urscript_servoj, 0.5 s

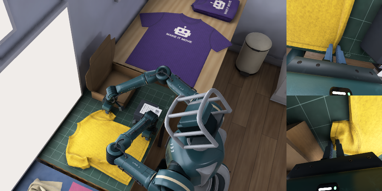R joints 94 25 -117 69 -83 61 -139, 600 -175 17, 17 0 -99, -4 100 -1, 12. L joints 83 -8 -101 94 82 -81 106, 305 -126 15, 1 0 -100, 4 -100 0, 12. Torso joints 266. Base. Camera 12 729 1579, 23 -56 -79, -89 -45 6
servoj([1.6480, 0.4277, -2.0466, 1.1967, -1.4555, 1.0622, -2.4227]) # right
rq_move(228) # right
servoj([1.4484, -0.1418, -1.7649, 1.6374, 1.4273, -1.4057, 1.8454]) # left
rq_move(227) # left
set_torso([0.266])
set_base([0.000, 0.000, 0.0000])

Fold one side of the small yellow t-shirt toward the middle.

servoj([1.6439, 0.4090, -2.0472, 1.1925, -1.4621, 1.0616, -2.4067]) # right
rq_move(254) # right
servoj([1.4498, -0.1182, -1.7691, 1.6629, 1.4233, -1.4016, 1.8479]) # left
rq_move(254) # left
